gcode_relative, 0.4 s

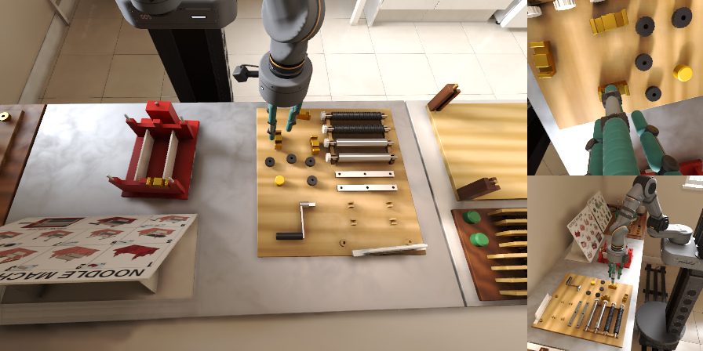R 409 298 87, 1 0 -100, 88 48 1, 43. Base. Camera 764 238 632, -37 3 -93, 3 100 2

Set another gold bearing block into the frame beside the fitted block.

G91 G1 X2.4 Y-0.1 Z-28.4 A-0.1 B0.7 C0.0 S42.9
